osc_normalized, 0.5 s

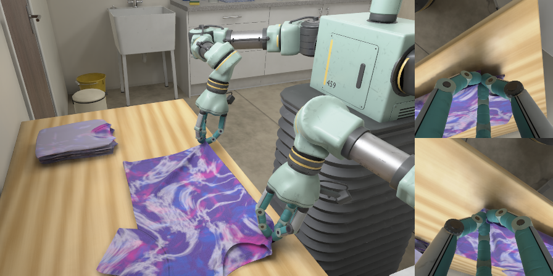R 438 -160 38, 26 1 -97, 0 100 0, 0, tips 0 -3 147, 10 7 147, -7 4 147. L 440 244 38, 26 0 -96, 0 100 0, 3, tips 0 3 148, 10 -7 147, -10 -7 147. Base. Camera 731 632 509, -31 -82 -49, -93 36 0

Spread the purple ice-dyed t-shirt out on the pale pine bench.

[-0.096, 0.002, -0.049, -0.004, -0.088, 0.000, 0.63, 0.000, 0.000, 0.000, 0.000, 0.000, 0.000, 0.000, 0.000, 0.000, -0.098, -0.001, -0.046, -0.006, -0.082, 0.000, 0.68, 0.000, 0.000, 0.000, 0.000, 0.000, 0.000, 0.000, 0.000, 0.000, 0.000, 0.000, 0.000]
